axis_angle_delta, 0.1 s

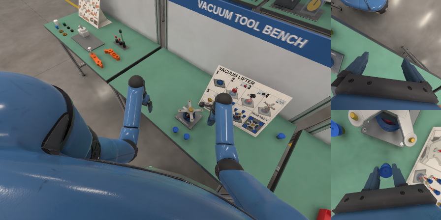R 557 -78 80, 0 0 -100, 99 17 0, 36. L 460 336 121, 0 0 -100, 0 100 0, 94. Base. Camera 92 26 851, 47 20 -86, 39 -92 0

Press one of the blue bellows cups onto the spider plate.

right position: 1.6 2.7 3.9; rotation: -0.08 -0.03 1.00 6.0; gripper: 2.6
left position: 0.0 0.0 0.0
base: 0.0 0.0 0.0
